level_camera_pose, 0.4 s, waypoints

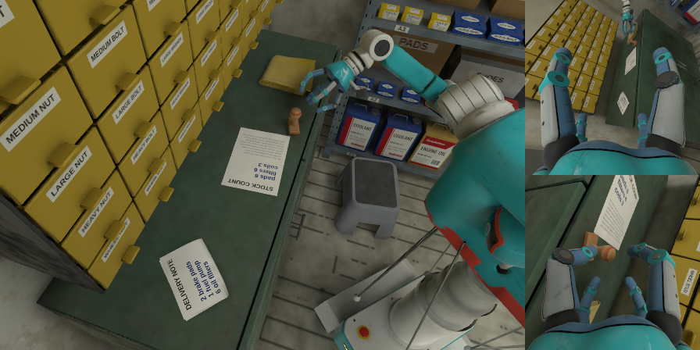R 163 644 724, -73 58 -36, -68 -58 45, 58, tips 0 -36 123, 35 0 123, 0 36 123, -35 0 123. L 248 501 -1, -26 7 96, 92 32 23, 126, tips 0 73 123, 73 0 123, 0 -73 123, -73 0 123. Camera 1545, 4 81 58, 100 -4 0
R541661431427558464432442545058t500500500i500500500m500500500r500500500 L562625250474507596592532523126t500500500i500500500m500500500r500500500

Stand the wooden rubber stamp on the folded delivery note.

R540662431427558464432442545057t500501500i498500499m500498499r502500499
